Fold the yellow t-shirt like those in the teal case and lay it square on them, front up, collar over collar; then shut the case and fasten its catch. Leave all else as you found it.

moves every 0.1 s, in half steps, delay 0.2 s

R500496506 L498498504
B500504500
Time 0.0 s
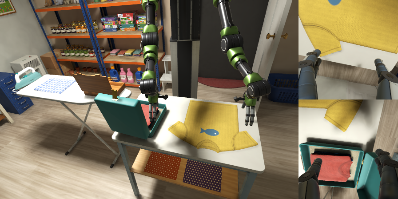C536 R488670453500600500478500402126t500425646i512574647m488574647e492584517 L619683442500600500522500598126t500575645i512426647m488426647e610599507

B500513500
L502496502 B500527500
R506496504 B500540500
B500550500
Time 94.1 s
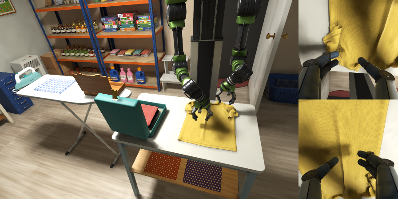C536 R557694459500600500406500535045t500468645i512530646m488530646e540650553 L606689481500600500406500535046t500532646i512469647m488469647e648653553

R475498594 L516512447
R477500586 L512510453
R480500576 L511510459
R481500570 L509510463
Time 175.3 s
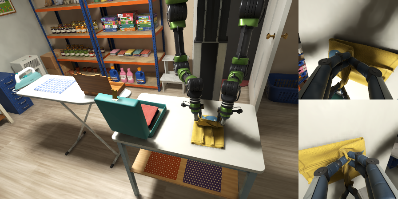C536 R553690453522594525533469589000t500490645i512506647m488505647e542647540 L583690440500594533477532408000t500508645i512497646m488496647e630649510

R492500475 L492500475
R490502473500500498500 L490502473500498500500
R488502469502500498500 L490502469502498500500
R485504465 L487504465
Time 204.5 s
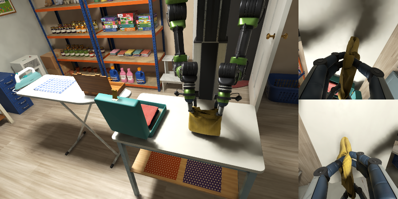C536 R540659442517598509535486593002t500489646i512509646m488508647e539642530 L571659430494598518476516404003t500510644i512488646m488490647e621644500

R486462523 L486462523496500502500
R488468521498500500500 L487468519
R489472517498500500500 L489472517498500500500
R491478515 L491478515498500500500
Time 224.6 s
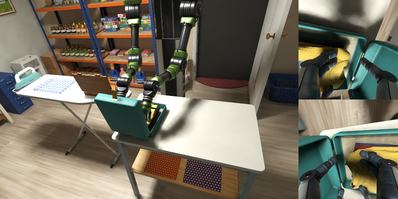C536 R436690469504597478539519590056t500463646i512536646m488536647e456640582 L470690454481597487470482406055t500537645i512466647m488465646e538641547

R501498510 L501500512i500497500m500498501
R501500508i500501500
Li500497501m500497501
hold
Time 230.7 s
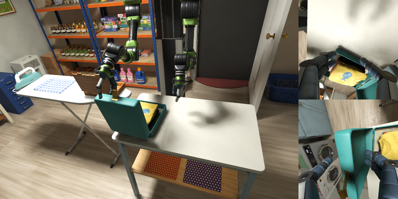C536 R428623442483592464541539582078t500452646i512547647m488547647e455614554 L524667485480598508498508400056t500537645i512464646m488464647e560652570

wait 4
L498498502
hold
hold
R500502500502500500500t500504500i500495500m500496500
R498508496
R497512492504500498500t500504500i500495500
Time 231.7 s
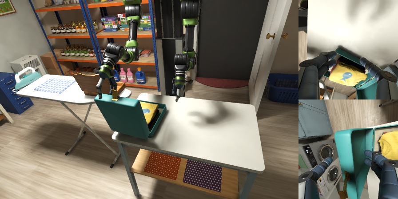C536 R428623442483592465541539582077t500452646i512547647m488547647e455614554 L524667485480598508498508400056t500537645i512464646m488464647e560652570

R495516492504500498500t500503500i500497500m500496500
R496518494506500496500t500505500i500497500
R496522496506500496500t500502500i500499500
R498522496506500496500t500506499i500495499m500496499
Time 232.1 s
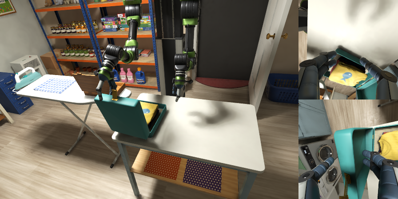C536 R427626440485593467542536583067t500457646i512542647m488542647e454612553 L524667485480598508498508400056t500537645i512464646m488464647e560652570

R500524500508500495500t500499500i500500499m500499500
R502526506510500495500i500501500
R505524516512500495500m500501500
R510514525
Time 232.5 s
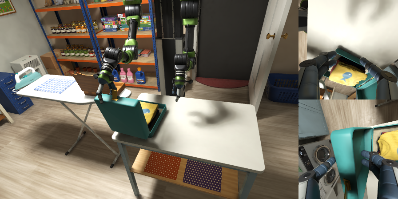C536 R427630439487595471543531585064t500459646i512540646m488540647e453611552 L524667485480598508498508400056t500537645i512464646m488464647e560652570

R515502535506500498500
R517492543504500498500
R520488549504500498500
R520484547t500501500
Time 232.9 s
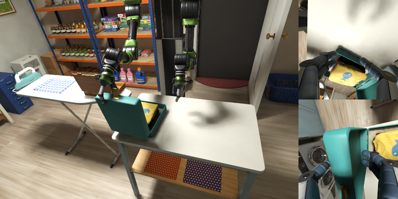C536 R429632444489596475543527586067t500457646i512541646m488541647e454613553 L524667485480598508498508400056t500537645i512464646m488464647e560652570

R517486543
R515488537
R513490533t500501499
R512492531
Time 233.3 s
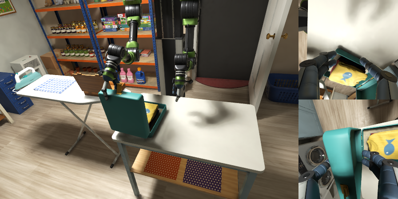C536 R432629451489597476543526586066t500457646i512541646m488541647e456618557 L524667485480598508498508400056t500537645i512464646m488464647e560652570

R510494525
R507494517t500501500
hold
hold
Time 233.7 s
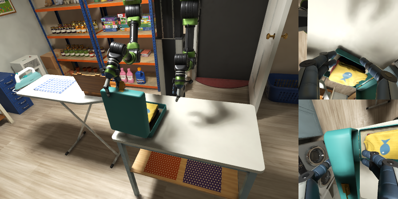C536 R434628455489597476544526586066t500458645i512541646m488541647e456621559 L524667485480598508498508400056t500537645i512464646m488464647e560652570

R500498504t500500501
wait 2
R505498512
R508496521
R512496531
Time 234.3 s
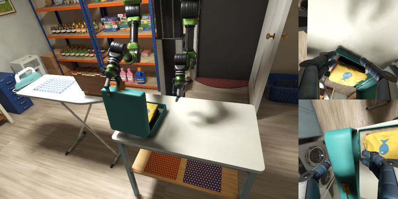C536 R434628456489597476544526586066t500458646i512541646m488541647e457621559 L524667485480598508498508400056t500537645i512464646m488464647e560652570

R513494535t500500499
R515494537
R517494541
R518496545
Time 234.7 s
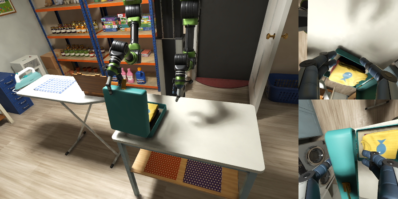C536 R436628461489597476544526586066t500458645i512541646m488541647e458624562 L524667485480598508498508400056t500537645i512464646m488464647e560652570

R518498549
R518500553498498502500
R518502555
R520504557494500504500
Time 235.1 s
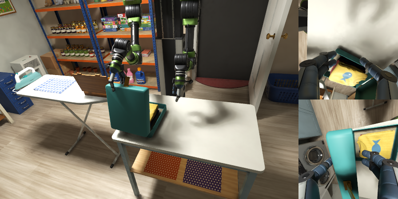C536 R440627468489596476543526586066t500458645i512541646m488541647e459629567 L524667485480598508498508400056t500537645i512464646m488464647e560652570

R520506557494500502500
R522512556492500505500
R520516557490500505500
R522522554490500505500
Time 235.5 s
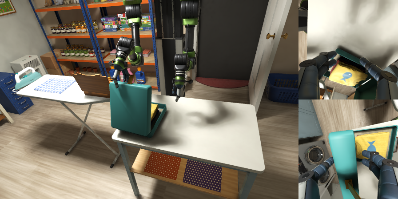C536 R443628477487595472542530585066t500458645i512541646m488541647e461635574 L524667485480598508498508400056t500537645i512464646m488464647e560652570

R522524552488500505500
R520526549488500505500
R520528547488500505500
R519528543490500505500
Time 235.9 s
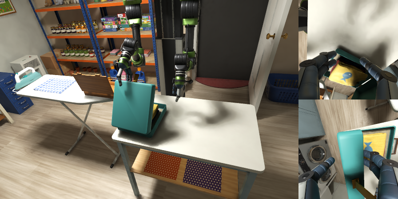C536 R447632485484593466541537583066t500458645i512541646m488541647e464642586 L524667485480598508498508400056t500537645i512464646m488464647e560652570

R517526541490500505500
R515524537492500503500
R513524533492500503500
R512522529492500503500
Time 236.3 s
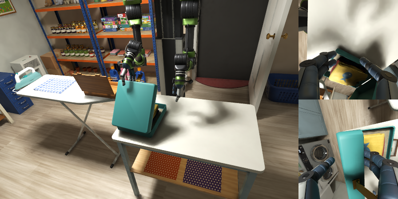C536 R450637492482590461540543581066t500458645i512541646m488541647e465647596 L524667485480598508498508400056t500537645i512464646m488464647e560652570

R510520525492500503500
R510516523494500502500
R508516519494500502500
R507514517m500499500
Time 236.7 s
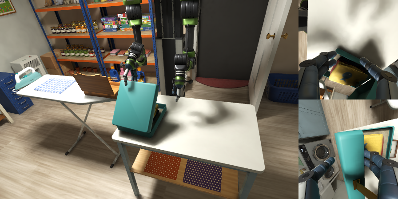C536 R451641496481588457540547579066t500458645i512541646m488541647e466649604 L524667485480598508498508400056t500537645i512464646m488464647e560652570

R505512516496500502500
R505506512
R503504508
hold
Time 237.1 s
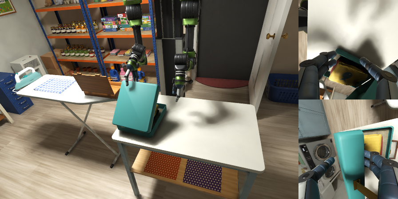C536 R452643498479587455539549578066t500458645i512541646m488541647e466650609 L524667485480598508498508400056t500537645i512464646m488464647e560652570

hold
hold
R500502504498500500500t500496500i500504500m500503500
R502506506496500502500t500487500i500512500m500513500
R503510508494500502500i500512500m500516499
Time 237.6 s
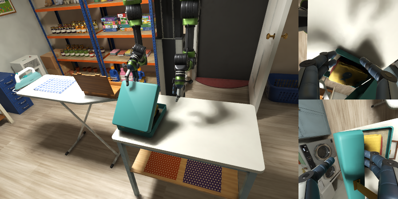C536 R453643498479587455539550578068t500457645i512542647m488542647e466651610 L524667485480598508498508400056t500537645i512464646m488464647e560652570

R505512510494500502500t500491500m500514499
R505514512492500503500i500504500
R505516514492500503500m500500501
R505520514490500503500m500496500
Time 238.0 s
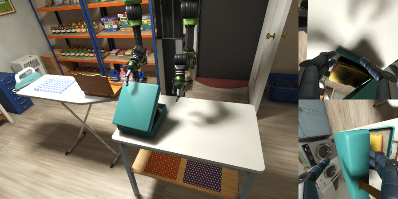C536 R453645499478585452538553576094t500445645i512555646m488558646e466651613 L524667485480598508498508400056t500537645i512464646m488464647e560652570

R505522516490500503500
R508528519490500505500m500497500
R510530521490500505500i500499500
R510536525490500505500i500499500m500498501
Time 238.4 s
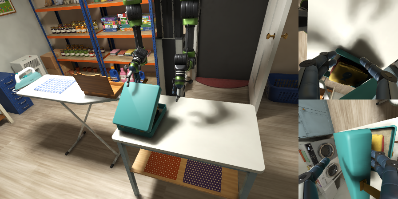C536 R454649501477582448537557573093t500445645i512555647m488556646e466652620 L524667485480598508498508400056t500537645i512464646m488464647e560652570

R510538525490500505500
R512542527490500505500m500497501
R512544529490500505500
R512546527490500503500
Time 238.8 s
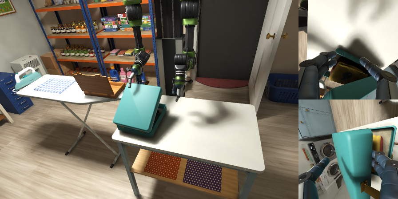C536 R456655505474578443535562570093t500445645i512555647m488555647e465653629 L524667485480598508498508400056t500537645i512464646m488464647e560652570

R510548527490500503500
R510550523492500503500m500498500
R510548523492500505500
R510548519492500505500
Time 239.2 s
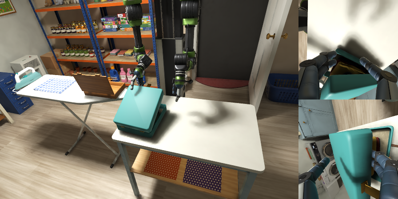C536 R458663509473575439534567566093t500445645i512555647m488554647e463652638 L524667485480598508498508400056t500537645i512464646m488464647e560652570

R507544517492500503500
R505544514494500502500
R505538512494500502500m500498500
R505536510
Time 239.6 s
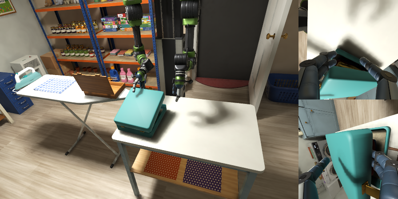C536 R459671512471571436533570563092t500445645i512555647m488554647e461652643 L524667485480598508498508400056t500537645i512464646m488464647e560652570

R505532510496500502500
R503530508496500500500
R503526508496500500500
R502522506496500500500
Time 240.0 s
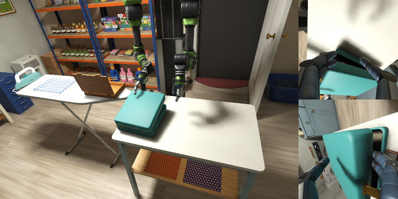C536 R460677513470569435532572562092t500445645i512555647m488554647e461651645 L524667485480598508498508400056t500537645i512464646m488464647e560652570

R502520504
hold
R500506502
hold
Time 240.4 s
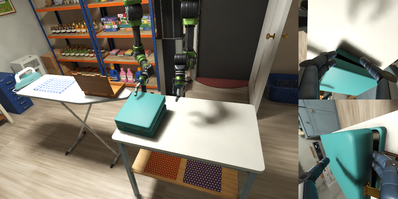C536 R460681514470568433531573561092t500445645i512555647m488554647e460651645 L524667485480598508498508400056t500537645i512464646m488464647e560652570

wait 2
R500502504 L496498504
R500504506 L490498505
R503506508 L486498505498502500500
R503506508 L484496505
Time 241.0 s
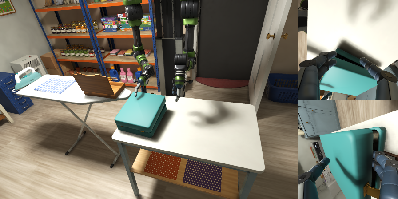C536 R460681514470568433532573561092t500445645i512555647m488554647e460651645 L523667485480598508498508400056t500537645i512464646m488464647e560652570

R503506510 L483496507498504498500
R505504510 L481496508
R505502510 L477496508500504498500
R505500510500500502500 L475496508
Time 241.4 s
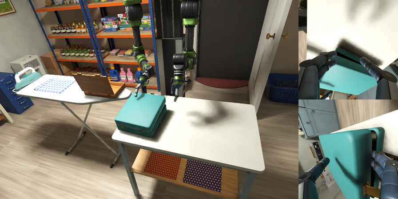C536 R460683515470568433532573561092t500445645i512555647m488554647e460651646 L521667485481598507497507400056t500537645i512464646m488464647e560652570

R505500510 L471496510498504498500
R505500510 L469496510498504498500
R505500510500498502500 L465498511498506498500
R505500510m500499500 L465498511498506498500
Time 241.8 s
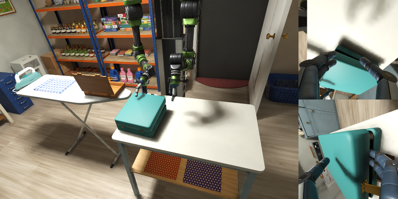C536 R461683516469568433531573561092t500445645i512555647m488554647e459651647 L516667487482598507495506400056t500537645i512464646m488464647e558651570

R505502508 L463500511498506498500
R505502508 L461500511498506498500
R503504508 L459502511498506500500
R503504508 L461504511498506498500
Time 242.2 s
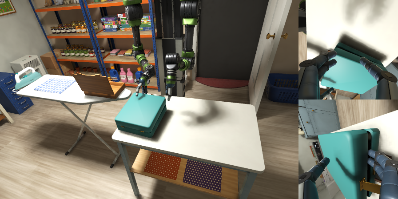C536 R462683518469568433530574561092t500445645i512555647m488554647e459651648 L510667488484598506492505400056t500537645i512464646m488464647e557651569

R502504506 L463506511498506498500
R502504506500498502500 L463508511498506498500
R502506504i500499500 L465508511500506500500
R504506506m500498500 L467508511500506500500
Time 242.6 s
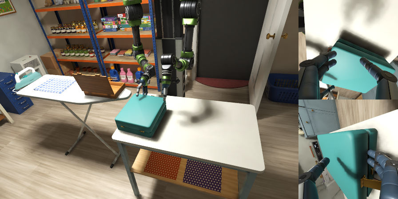C536 R462684518469568433530573561093t500445645i512555647m488555646e459651648 L504668490485599506488504401056t500537645i512464646m488464647e555651569

R504504506m500499500 L471508510500506498500
R505502508m500501500 L473508510498504498500
R503502508 L475506508498504498500
R505502508 L477504508
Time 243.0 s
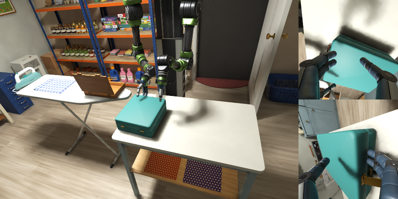C536 R463685519469568433529574561092t500445645i512554647m488553646e458651649 L498669491486599506485504401056t500537645i512464646m488464647e554651568

R505500510 L480504506498504500500
R505498510 L484506505
R505496512 L486506505
R505496512 L486504505500502500500
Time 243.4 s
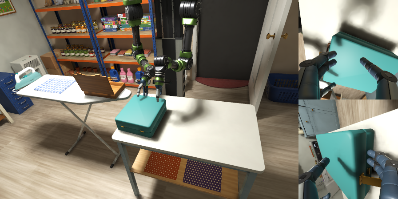C536 R463686520469568433529574561092t500445645i512554647m488554647e458650650 L494670492487599506483503402056t500537645i512464646m488464647e553651568

R505496510
hold
hold
hold
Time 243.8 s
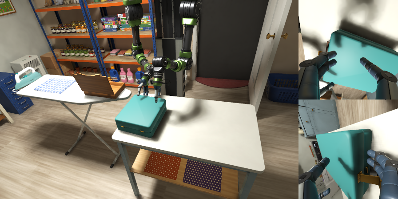C536 R464685522469568433529574561092t500445645i512554647m488554647e457650651 L492671493487599506482503402056t500537645i512464646m488464647e552650568

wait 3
L502500502
hold
hold
R502494502 L502500502
R502488504502498502500 L502502502
R506482504 L500504502
R508478505 L500506502
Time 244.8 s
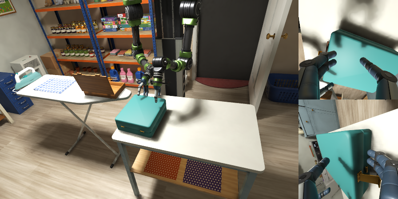C536 R464684522469568433528574562092t500445645i512554647m488554647e457650651 L492671493487599506482503402056t500537645i512464646m488464647e552650568

R510476503 L500506502
R514476503 L502508502
R520476498 L502510502
R528476496 L502514502
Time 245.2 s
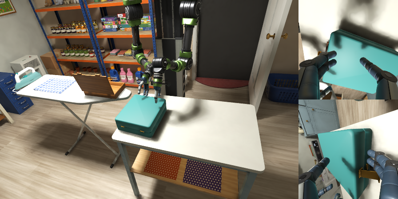C536 R465681522470568434528573562092t500445645i512554647m488554647e456650651 L492673493487599506482503402056t500537645i512464646m488464647e553651568

R536480493 L500514502
R543484489 L500516502
R545490486 L500516502
R545496486 L500516502
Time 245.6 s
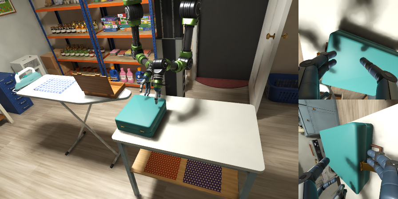C536 R471678521469568433528573562092t500445645i512554647m488554647e456651647 L492675493487599506482503402056t500537645i512464646m488464647e553651569

R539502489 L502514502
R531506492 L502512502
R522510498 L502510502
R516514503 L500508502
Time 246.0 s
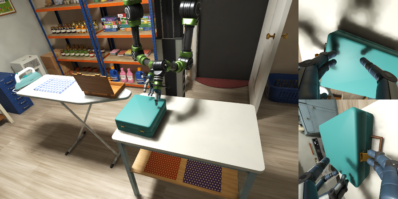C536 R477678519469568433528573562092t500445645i512554647m488554647e457652642 L492678493487599506482503402056t500537645i512464646m488464647e554651570

R513516509 L500506502
R509516509 L500506502
R505512510
R502506506
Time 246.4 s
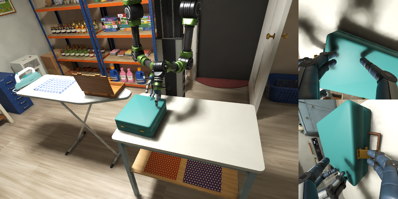C536 R480680519469568433528573562092t500445645i512554647m488554647e457652641 L492679493487599506482503402056t500537645i512464646m488464647e554651570

hold
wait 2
L500502502
L500506502
L498510502
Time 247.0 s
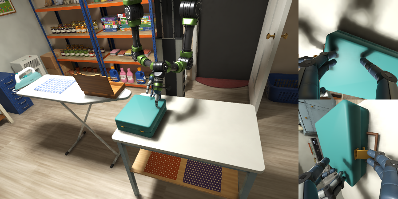C536 R480681520469568433528573562092t500445645i512554647m488554647e457652642 L492680493487599506482503402056t500537645i512464646m488464647e554651570

L498512502
L498512502
L498514504
L500512504502502498500
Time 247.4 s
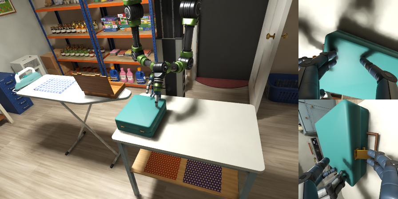C536 R480681520469568433528573562092t500445645i512554647m488554647e457652642 L492681493487599505482503402056t500537645i512464646m488464647e554651571

hold
L500510504
Lt500501501
Li500501501
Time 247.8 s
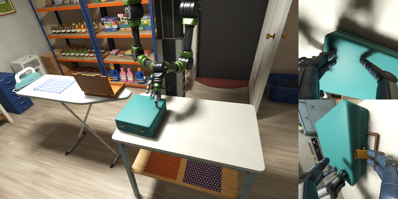C536 R480681520469568433528573562092t500445645i512554647m488554647e457652642 L492681493488599505482502402056t500537645i512464646m488464647e554651571

hold
L500510504t500501501
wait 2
R500502498 Lt500501501
R498504496500500498500
R496508494
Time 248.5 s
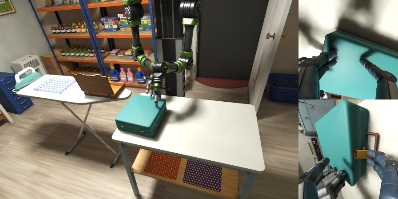C536 R480681520469568433528573562092t500445645i512554647m488554647e457652642 L492681493488599505482502402056t500537645i512464647m488464647e554651571

R496510494 L500510504
R498512496
R498512496
R498512496
